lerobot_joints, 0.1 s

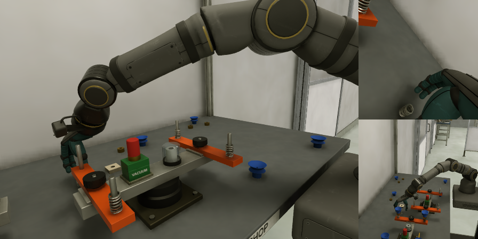R joints -44 56 1 55 -28 38 49, 540 423 37, -1 4 -100, 97 24 0, 53, tips 13 6 105, 17 72 106, 4 71 106. Torso joints 519. Base. Camera 58 506 247, 76 -61 -23, -63 -77 -6
{"j1.pos": -44.0, "j2.pos": 56.1, "j3.pos": 0.9, "j4.pos": 55.4, "j5.pos": -27.7, "j6.pos": 38.0, "j7.pos": 48.6, "grip.pos": 66, "thumb_x.pos": 12.6, "thumb_y.pos": 6.2, "thumb_z.pos": 104.7, "index_x.pos": 17.5, "index_y.pos": 72.3, "index_z.pos": 105.9, "middle_x.pos": 3.6, "middle_y.pos": 71.2, "middle_z.pos": 105.6, "t1.pos": 518.8, "forward.pos": 0.0, "left.pos": 0.0, "turn_left.pos": 0.0}

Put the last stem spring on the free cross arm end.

{"j1.pos": -44.3, "j2.pos": 57.8, "j3.pos": 0.2, "j4.pos": 55.7, "j5.pos": -28.1, "j6.pos": 36.0, "j7.pos": 49.7, "grip.pos": 44, "thumb_x.pos": 12.6, "thumb_y.pos": 16.2, "thumb_z.pos": 104.7, "index_x.pos": 17.5, "index_y.pos": 63.3, "index_z.pos": 105.9, "middle_x.pos": 3.6, "middle_y.pos": 59.1, "middle_z.pos": 105.6, "t1.pos": 518.8, "forward.pos": 0.0, "left.pos": 0.0, "turn_left.pos": 0.0}
